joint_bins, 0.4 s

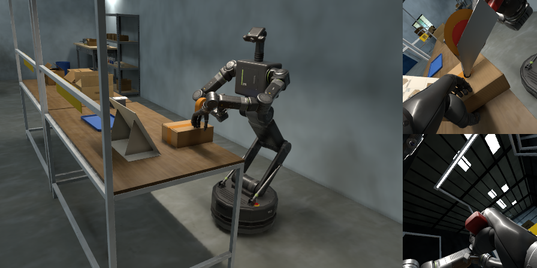R joints 40 30 -93 109 65 75 3, 326 39 1054, 32 86 40, 36 -51 79, 0, tips 15 58 98, 20 34 73, 4 33 73, -9 29 73, -22 36 97. L joints 68 22 -60 60 95 -79 -65, 551 79 899, 1 -2 -100, 8 100 -2, 52, tips 15 -13 125, 21 -80 125, 4 -80 125, -13 -81 122, -27 -83 110. Torso joints 307. Base. Camera 1749 1499 1491, -61 -72 -32, -77 63 5

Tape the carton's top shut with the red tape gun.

119 124 119 116 97 143 124 0 128 128 128 128 128 128 128 128 128 128 128 128 128 128 128 128 128 128 128 128 128 128 145 128 128 128 128 128 128 128 128 128 128 128 128 128 128 128 128 128 128 128
